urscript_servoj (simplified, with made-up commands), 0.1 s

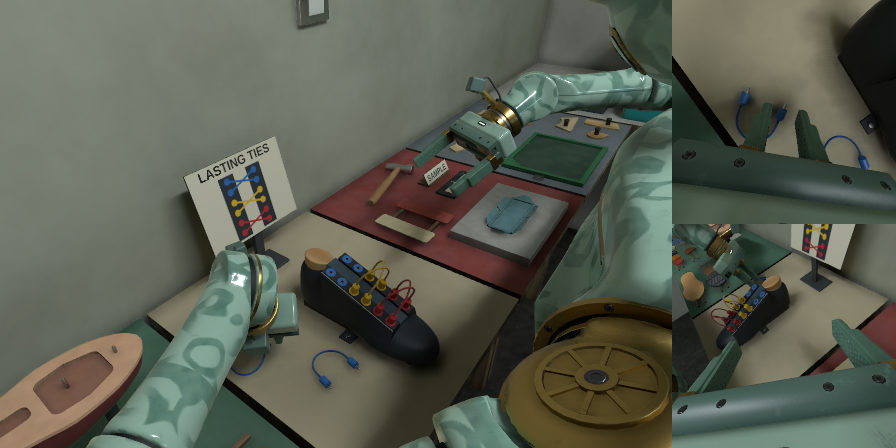R joints 66 88 -55 136 -80 40 -35, 440 -205 191, 41 75 -52, 87 -49 -2, 110. L joints 79 51 -77 117 -137 77 -1, 523 152 36, 33 -33 -89, -71 -71 0, 29. Torso joints 230. Base. Camera 127 432 549, 55 -63 -55, -77 -64 -3
right: servoj([1.1572, 1.5364, -0.9534, 2.3669, -1.3945, 0.6927, -0.6081])
right: rq_move(0)
left: servoj([1.3720, 0.8887, -1.3449, 2.0357, -2.3994, 1.3437, -0.0132])
left: rq_move(187)
set_torso([0.230])
set_base([0.000, 0.000, 0.0000])

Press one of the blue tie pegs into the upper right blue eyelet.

right: servoj([1.1571, 1.5351, -0.9541, 2.3651, -1.3948, 0.6938, -0.6093])
left: servoj([1.3435, 0.8754, -1.3535, 2.0144, -2.4228, 1.3176, -0.0022])
left: rq_move(195)
set_base([0.000, 0.000, 0.0002])
